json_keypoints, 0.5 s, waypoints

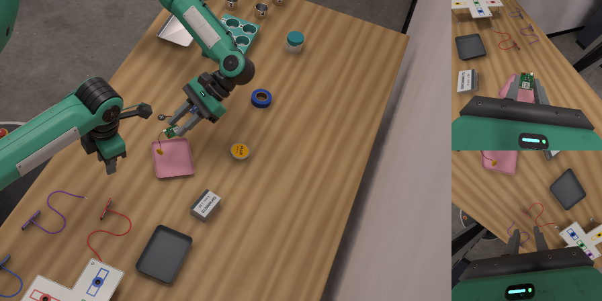R 539 -278 1010, 0 1 -100, 73 -69 -1, 30. L 643 -71 925, -55 -57 -61, -72 69 0, 29. Camera 867 -995 2127, -6 59 -80, 97 22 9
{"right": {"points": [538.9, -279.1, 1129.7, 520.8, -260.6, 1009.9, 557.0, -294.9, 1009.5]}, "left": {"points": [708.7, -2.4, 997.7, 625.0, -54.0, 924.8, 660.4, -88.0, 924.7]}}

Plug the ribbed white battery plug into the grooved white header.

{"right": {"points": [539.8, -299.8, 1132.9, 522.1, -282.6, 1012.8, 558.1, -317.2, 1012.9]}, "left": {"points": [713.0, -11.7, 990.9, 634.8, -67.4, 916.9, 659.8, -91.4, 916.7]}}
